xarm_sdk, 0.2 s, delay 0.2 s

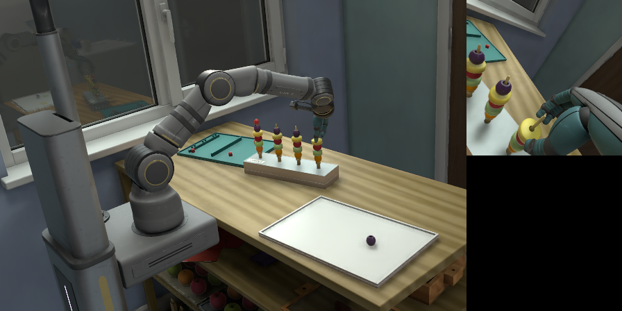R 634 -27 157, -7 20 -98, 89 46 4, 32, tips 13 16 104, 21 61 105, 6 60 105. Base. Camera -477 -1148 746, 53 76 -37, 79 -61 -12
arm.set_servo_cartesian([633.5, -26.9, 157.5, 177.9, -12.0, 118.0])
arm.set_gripper_position(338)
arm.move_thumb(13.1, 15.6, 104.4)
arm.move_index(20.5, 60.6, 105.3)
arm.move_middle(6.0, 60.0, 104.5)
base.move(0.0, 0.0, 0.0)

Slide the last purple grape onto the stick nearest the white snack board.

arm.set_servo_cartesian([610.6, -99.5, 160.9, 178.1, -12.1, 114.5])
arm.set_gripper_position(459)
arm.move_thumb(13.1, 11.1, 104.4)
arm.move_index(20.5, 67.1, 105.3)
arm.move_middle(5.0, 66.5, 105.6)
base.move(0.0, -0.1, 0.0)
